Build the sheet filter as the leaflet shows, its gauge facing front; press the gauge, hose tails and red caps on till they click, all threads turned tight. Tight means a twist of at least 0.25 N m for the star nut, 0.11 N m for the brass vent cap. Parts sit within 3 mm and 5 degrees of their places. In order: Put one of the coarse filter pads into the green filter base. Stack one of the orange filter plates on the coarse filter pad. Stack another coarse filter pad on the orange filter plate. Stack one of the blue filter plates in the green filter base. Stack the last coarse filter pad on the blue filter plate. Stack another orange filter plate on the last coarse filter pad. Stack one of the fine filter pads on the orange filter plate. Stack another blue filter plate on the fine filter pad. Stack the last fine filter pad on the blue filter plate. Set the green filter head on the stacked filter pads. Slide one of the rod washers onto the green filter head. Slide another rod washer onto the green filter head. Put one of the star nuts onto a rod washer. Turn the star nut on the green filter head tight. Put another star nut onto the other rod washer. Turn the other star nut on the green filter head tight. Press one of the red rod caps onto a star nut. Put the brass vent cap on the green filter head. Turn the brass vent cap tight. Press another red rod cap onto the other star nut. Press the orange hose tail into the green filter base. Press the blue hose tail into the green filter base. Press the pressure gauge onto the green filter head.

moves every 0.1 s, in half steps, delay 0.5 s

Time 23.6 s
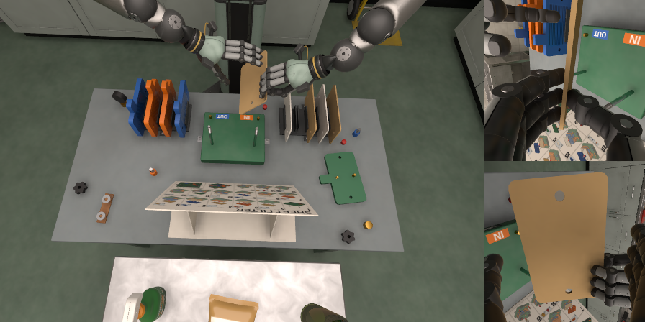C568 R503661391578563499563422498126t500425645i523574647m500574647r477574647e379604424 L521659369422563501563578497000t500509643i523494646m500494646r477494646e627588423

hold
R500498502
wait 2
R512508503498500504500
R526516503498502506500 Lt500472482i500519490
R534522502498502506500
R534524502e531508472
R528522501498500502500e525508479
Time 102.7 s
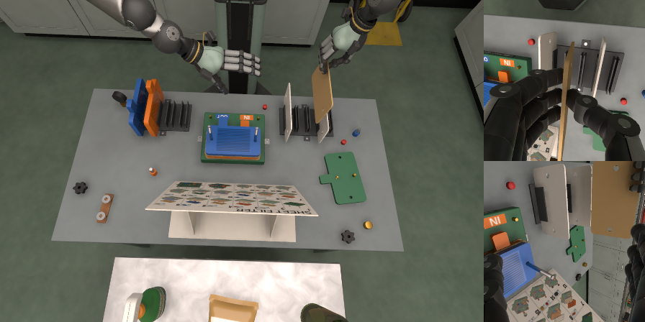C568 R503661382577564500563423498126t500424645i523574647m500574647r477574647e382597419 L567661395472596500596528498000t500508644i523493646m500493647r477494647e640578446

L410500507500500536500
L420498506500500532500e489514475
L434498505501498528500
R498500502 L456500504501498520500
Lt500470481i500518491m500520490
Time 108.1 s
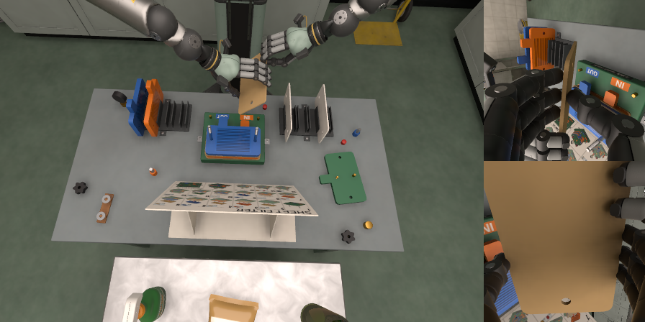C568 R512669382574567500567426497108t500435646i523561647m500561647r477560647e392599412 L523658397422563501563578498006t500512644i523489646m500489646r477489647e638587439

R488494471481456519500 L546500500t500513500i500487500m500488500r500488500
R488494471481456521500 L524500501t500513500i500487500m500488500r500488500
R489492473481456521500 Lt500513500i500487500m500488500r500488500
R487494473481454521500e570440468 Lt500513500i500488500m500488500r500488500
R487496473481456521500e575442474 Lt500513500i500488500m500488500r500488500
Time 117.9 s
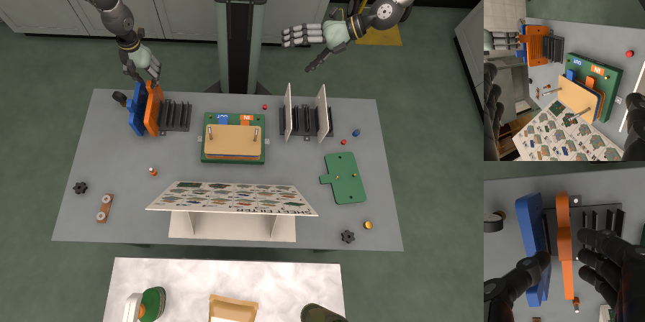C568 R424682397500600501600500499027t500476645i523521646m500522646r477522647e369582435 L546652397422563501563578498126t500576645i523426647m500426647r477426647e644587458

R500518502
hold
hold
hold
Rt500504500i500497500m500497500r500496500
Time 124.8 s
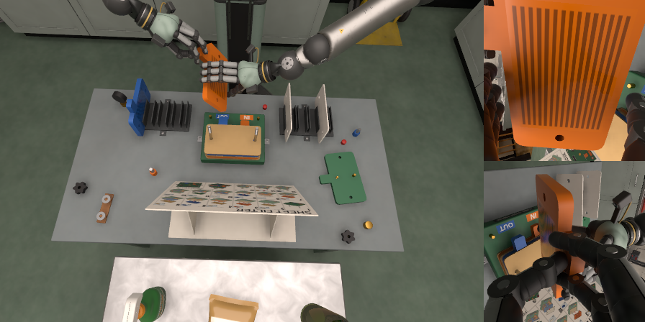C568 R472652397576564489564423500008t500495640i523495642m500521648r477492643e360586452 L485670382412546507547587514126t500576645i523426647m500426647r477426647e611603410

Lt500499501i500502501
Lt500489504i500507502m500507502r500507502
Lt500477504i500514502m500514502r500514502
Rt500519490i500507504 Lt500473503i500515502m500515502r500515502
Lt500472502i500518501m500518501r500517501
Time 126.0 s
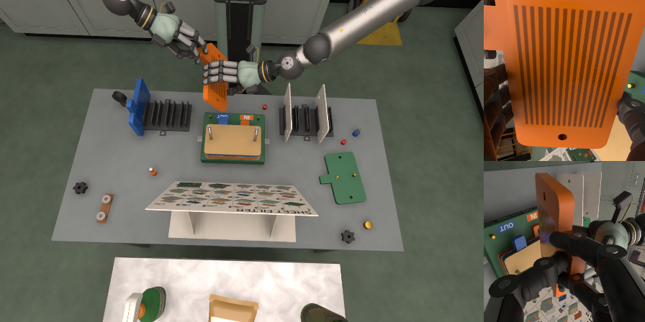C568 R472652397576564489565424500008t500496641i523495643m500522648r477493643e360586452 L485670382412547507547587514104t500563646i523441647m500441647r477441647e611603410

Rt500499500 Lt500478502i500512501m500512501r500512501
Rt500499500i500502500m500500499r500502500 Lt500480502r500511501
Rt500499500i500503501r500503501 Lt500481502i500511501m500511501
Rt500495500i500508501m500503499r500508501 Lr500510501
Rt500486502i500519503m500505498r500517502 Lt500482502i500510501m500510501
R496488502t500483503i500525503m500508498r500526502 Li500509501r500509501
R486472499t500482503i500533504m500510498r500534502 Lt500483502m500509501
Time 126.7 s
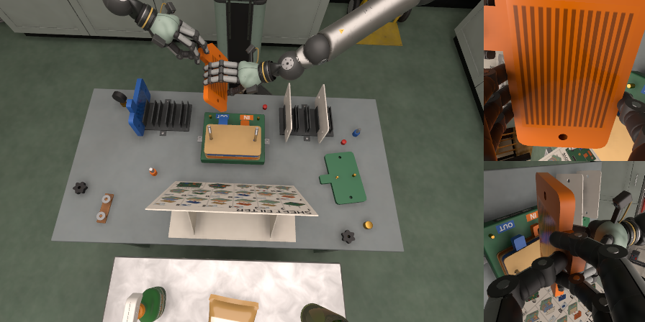C568 R472653397576564489564423500013t500494641i523495642m500525649r477493643e360586452 L485670382412546507547587514104t500563646i523441647m500441647r477441647e611603410

R472460497t500483502i500534502m500512498r500537500 Lr500508501
R454460498t500485501i500522501m500510500r500521501 Lt500484502i500508501
R440470499t500485500i500510500m500509500r500510501 L502494496496508496500
R430486504t500486501i500505501m500509501r500505502 L503490486487520491500m500508501
R434496505t500486500i500506500m500510500r500506501 L505488478479530487500t500484502r500507501
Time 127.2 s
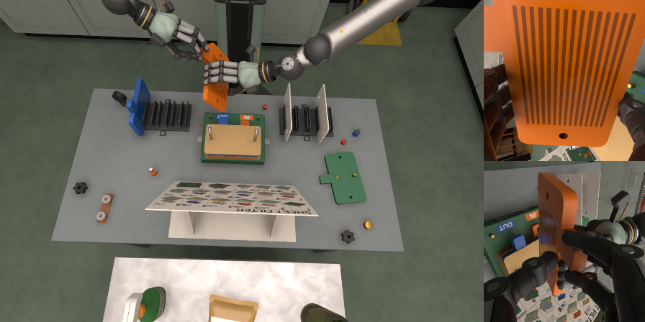C568 R471651397576564489564423500032t500482643i523512644m500531647r477510644e360586453 L485670382412546507547587514105t500564645i523441647m500441647r477442647e611603410

R444498503t500487500i500509500m500511500r500509500 L505486472475538483500e450440461
R466500504t500487500i500510500m500511500r500511500 L507486472475540479500e438430455
R486500503t500487500i500511500m500512500r500512500 L507484472475540479500
Rt500487500i500512500m500512500r500512500 L507484472473540481500
Rt500487500i500512500m500512500r500512500 L509486474473540481500
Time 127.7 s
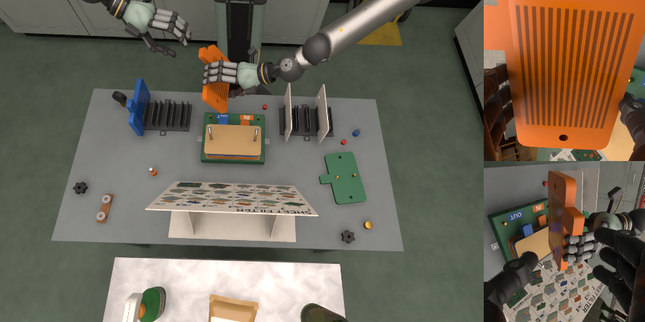C568 R456644396576564489564423500067t500461645i523539646m500546646r477539646e356585464 L486670380415551512552586503105t500564645i523441647m500441647r477442647e609601408

Rt500487500i500512500m500510500r500512500 L507488474475540479500
Rt500489500i500512500m500509500r500512500 L505490474475540479500
Rt500488500i500512500r500511500 L505492474473540479500
Rt500493501r500509500 L507494474473540479500
Rt500493500i500507500r500507500 L507500476475540481500
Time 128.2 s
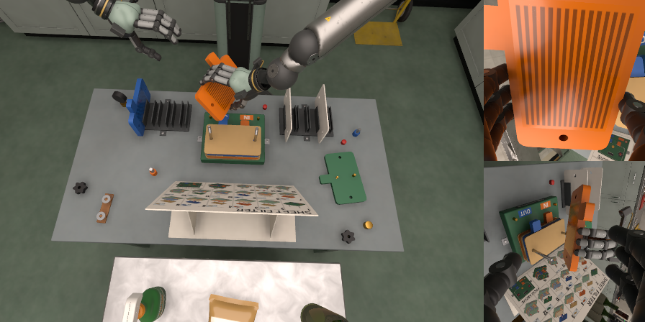C568 R449644396576564489564423500102t500443645i523554646m500563647r477554647e355586470 L487667372433570526559571461105t500564645i523441647m500441647r477442647e594584398

L507502476473540481500
L507506476473540479500e422482502
L505510476473540479500e428496502
L505514478475540481500e436506501
R502498502 L505516478475538481500e442508503
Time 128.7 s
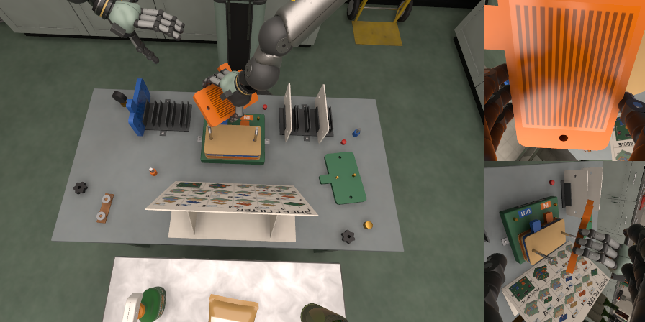C568 R449644396576564489564423500126t500428646i523571646m500574647r477572647e355586470 L489666364460587528548546425105t500564645i523441647m500441647r477442647e572568393

L505518482477534483500e452514502
L505516486479530485500e460514502
L505520488483524487500e466516502
L506528492487518491500e474522499
L504524498492510494500e484526497
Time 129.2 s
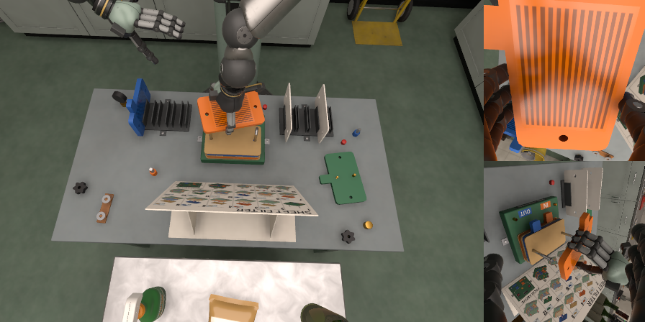C568 R449644396576564489564423500126t500425645i523574646m500574647r477574647e355586470 L490670357485598515520518404105t500564645i523441647m500441647r477442647e554563394

L502510500e490516499
Le490506501
L502496504500500500500
hold
hold
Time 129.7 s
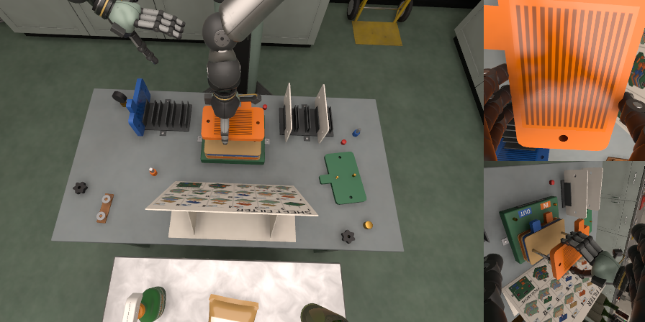C568 R449644396576564489564423500126t500424645i523574646m500574647r477574647e355586470 L491677352499600502498502400105t500564645i523441647m500441647r477442647e545567394

L502500502500500498500
L502504504500502496500
L502508504e492518498
L502508504e498524496
L504510504
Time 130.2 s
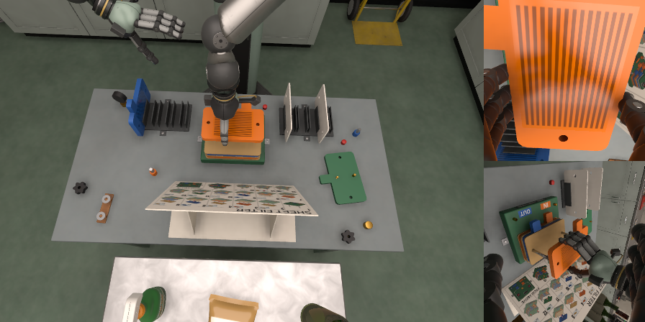C568 R449644396576564489564423500126t500424645i523574646m500574647r477574647e355586470 L491678352499600501497501400105t500564645i523441647m500441647r477442647e545569394

L504508502
L502504502
hold
hold
hold
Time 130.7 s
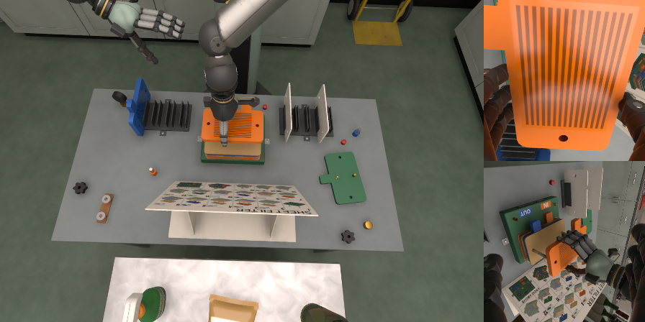C568 R449644396576564489564423500126t500424645i523574646m500574647r477574647e355586470 L491680352501600501496501400105t500564645i523441647m500441647r477442647e544571393

hold
hold
L504496504
hold
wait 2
L504498502
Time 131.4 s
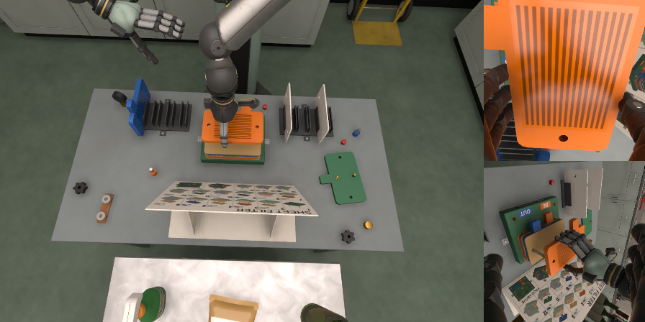C568 R449644396576564489564423500126t500424645i523574646m500574647r477574647e355586470 L491682352501600501496501400105t500564645i523441647m500441647r477442647e543573393

L506510502
L504548504
L504580504e486572495
L504562504e490562497
hold
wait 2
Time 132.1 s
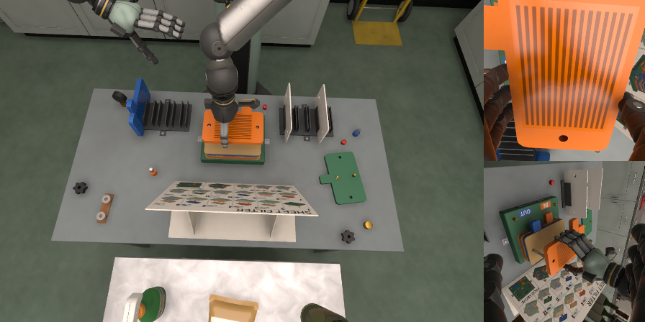C568 R449644396576564489564423500126t500424645i523574646m500574647r477574647e355586470 L491683352501600501496501400105t500564645i523441647m500441647r477442647e544574393

L506516502
L506532502
L504540504
L504540504t500483502i500509501
L502528506
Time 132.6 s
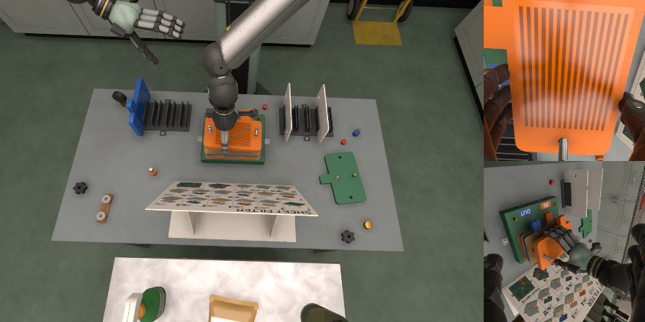C568 R449644396576564489564423500126t500424645i523574646m500574647r477574647e355585470 L491694352501600501496501400105t500564645i523441647m500441647r477441647e543583392

hold
Lt500488503
Lt500490503m500506501r500505501
L502510508t500493502i500505501m500504501r500504500
Lt500496500i500502500m500501500r500501500
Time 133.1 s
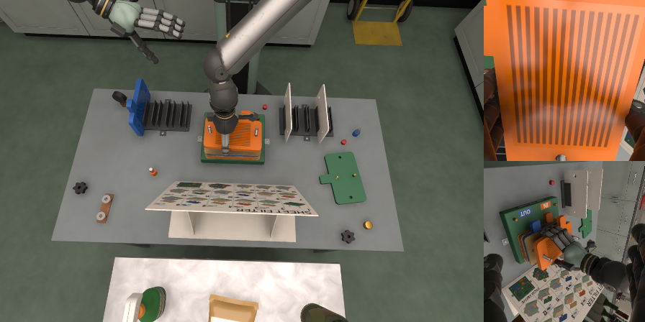C568 R449644396576564489564423500126t500424645i523574646m500574647r477574647e355585470 L492700352501600500497500400102t500562645i523441647m500442647r477443647e541588393

Lt500498500i500499500m500499500r500499500
Lt500499500
Li500499500m500499500r500499500
Lt500499501i500498500m500499500r500499500
Lt500501501i500496500m500497500r500497500
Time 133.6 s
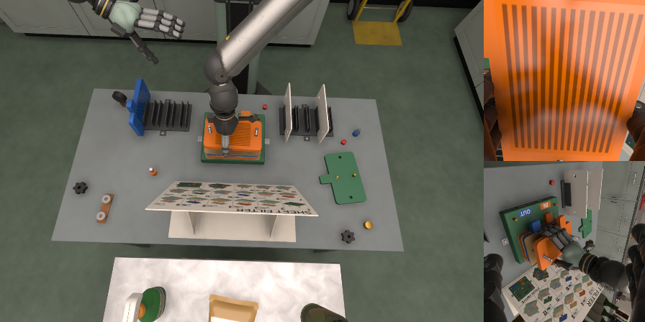C568 R449644396576564489564423500126t500424645i523574646m500574647r477574647e355585470 L492700352501600500497500400103t500563645i523442646m500442647r477443647e541588393

Lt500505501i500492500m500491500r500492500
Lt500506501i500490500m500488500r500487500
L502502506t500507500m500491500r500491500
Lt500506500
Lt500501501
Lt500497501
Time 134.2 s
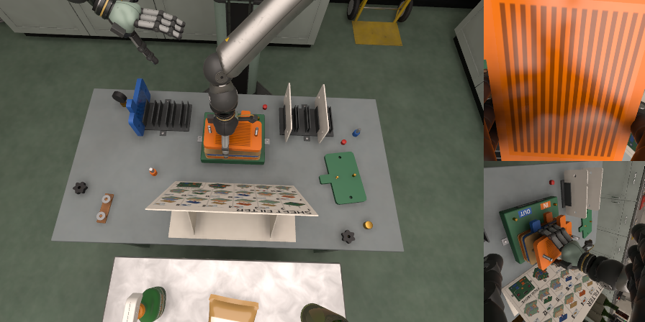C568 R449644396576564489564423500126t500424645i523574646m500574647r477574647e355585470 L492701352501600500497500400110t500567644i523438646m500439646r477439647e541589393

Lt500496502i500498500m500499500r500498500
Lt500496502i500497500m500498500
Lt500496503m500498500r500498500
L504500504500500500500t500495503
L504494504500500504500t500494503
L504480506500500508500t500493503
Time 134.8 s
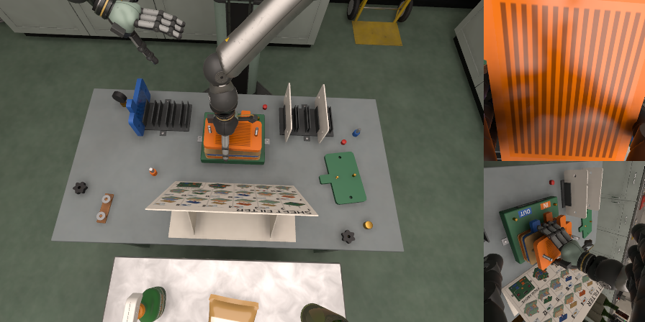C568 R449644396576564489564423500126t500424645i523574646m500574647r477574647e355585470 L492702352501600500497500400126t500575644i523427646m500427646r477427646e540589393

L504468506501500512500
L502462504501500514500
L502472500501500512500t500497501
L502486500t500502499
Lt500505498
Lt500506497
Lt500505498
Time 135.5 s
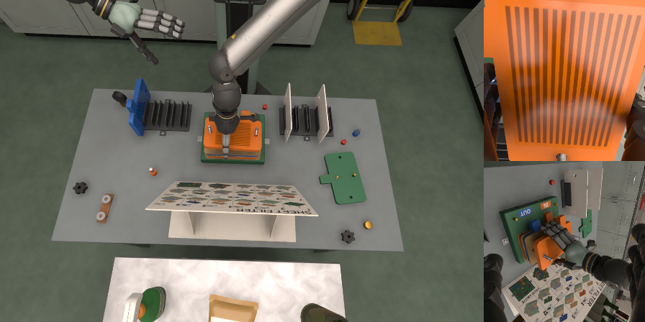C568 R449644396576564489564423500126t500424645i523574646m500574647r477574647e355585470 L492698352496600500496500400126t500572647i523426646m500426646r477426646e546586391

hold
Lt500499499i500503500m500502500r500502500
Lt500495500i500506500m500506500r500506500
Lt500491500i500509500m500509500r500509500
Lt500490500i500510500m500510500r500510500
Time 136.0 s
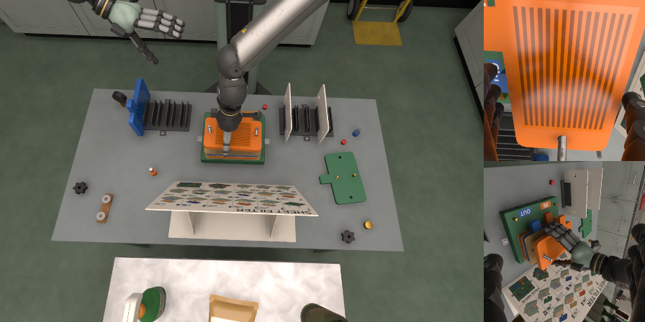C568 R449644396576564489564423500126t500424645i523574646m500574647r477574647e355585470 L492694352491600501496500400126t500573646i523426646m500426646r477426646e551584391

L502498502t500490500i500505500m500510500r500510500
Lt500493500i500505500m500505500r500505500
Lt500501500i500501500m500501500r500500499
Lt500493503i500506501m500505501r500505501
Lt500480504i500512502m500512502r500512502
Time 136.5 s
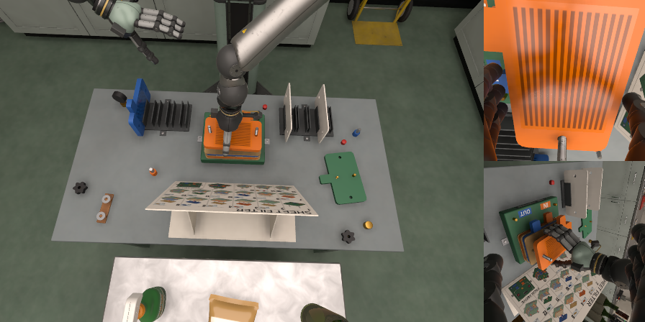C568 R449644396576564489564423500126t500424645i523574646m500574647r477574647e355585470 L492694352491600501496500400121t500570645i523432646m500432647r477432647e551584391

Lt500468502i500517502m500517502r500517502
R502498502 Lt500469502
L502496502500500498500t500467500i500519501m500519501r500519501
L502494502502500494500
L502492502502500492500t500469500
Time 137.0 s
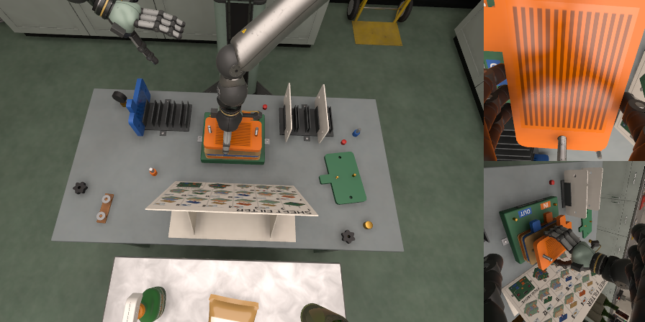C568 R449644396576564489564423500126t500424645i523574646m500574647r477574647e355585470 L492694352491600501496500400108t500565645i523438647m500439647r477439646e551584391

L502490502500500492500t500471500i500518501m500518501r500518501
L502486502500500494500t500472501i500517501m500517501r500516501
L502486502500500494500t500474501i500516501m500516501r500515501
L502486502t500476501i500514501m500515501r500514501
L502486502500500498500t500477501m500514501r500513501
